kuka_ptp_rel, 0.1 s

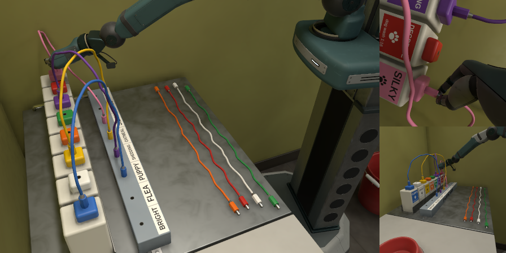R joints 7 75 49 -14 -72, 909 -136 207, 61 -65 -45, 74 67 2, 0, tips 9 39 124, 17 51 125, 7 45 62. Torso joints 742. Base. Camera 636 862 726, -13 -76 -64, -99 16 1

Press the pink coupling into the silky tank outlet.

PTP_REL {A1 -0.01, A2 -0.77, A3 0.91, A4 -0.20, A5 0.01}
